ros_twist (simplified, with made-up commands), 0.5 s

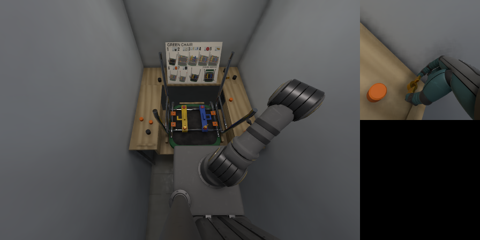R 273 -341 184, 9 -5 -99, 7 -100 6, 27, tips 13 11 105, 13 65 105, 5 37 56. Base. Head 0 62. Camera 4 158 914, 47 0 -88, 0 -100 0

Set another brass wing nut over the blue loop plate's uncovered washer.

twist: {linear: {x: 0.056, y: 0.046, z: 0.191}, angular: {x: 0.38, y: 0.06, z: 0.54}}
gripper: {position: 0.012}
thumb: {thumb_x: 0.000, thumb_y: 0.000, thumb_z: 0.000}
index: {index_x: 0.000, index_y: 0.000, index_z: 0.000}
middle: {middle_x: -0.001, middle_y: 0.000, middle_z: -0.003}
cmd_vel: {linear: {x: 0.000, y: 0.000}, angular: {z: 0.000}}
head: {pan: 0.00, tilt: 0.00}
